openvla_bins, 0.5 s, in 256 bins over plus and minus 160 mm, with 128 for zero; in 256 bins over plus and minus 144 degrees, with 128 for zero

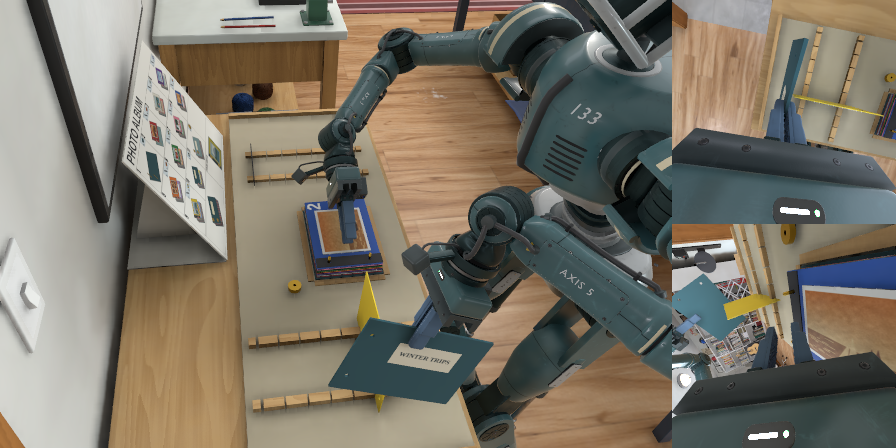R 25 22 1133, 11 95 -28, -18 29 94, 20. L 109 150 785, -40 77 50, -16 -59 79, 3. Base. Camera 884, 5 -72 -70

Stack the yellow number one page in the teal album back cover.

132 131 100 124 103 136 47 128 128 128 128 128 128 1 128 128 128
